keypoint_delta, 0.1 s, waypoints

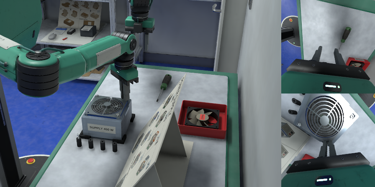R -59 674 1106, 1 100 0, -57 0 82, 8. L -5 596 1366, 0 100 0, 98 0 -22, 42. Base. Camera 795, 0 52 86, 100 0 0

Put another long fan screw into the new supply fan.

R500504500495500507505500493 L500499500500501501500501500 B500500500
